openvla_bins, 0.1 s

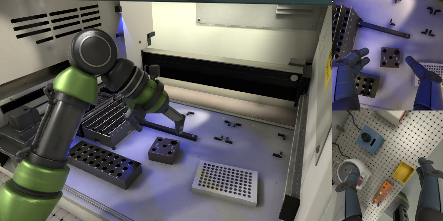R 600 215 45, 38 73 57, 18 54 -82, 126, tips 0 -75 146, 12 74 147, -12 74 147. L -18 38 558, 19 55 81, 94 14 -31, 81, tips 0 50 146, 12 -49 147, -12 -49 147. Camera 400, -4 -86 -51

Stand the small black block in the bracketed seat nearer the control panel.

128 128 128 128 128 128 255 128 128 128 128 128 128 128 128 128 129 130 128 128 128 128 165 128 128 128 128 128 128 128 128 128
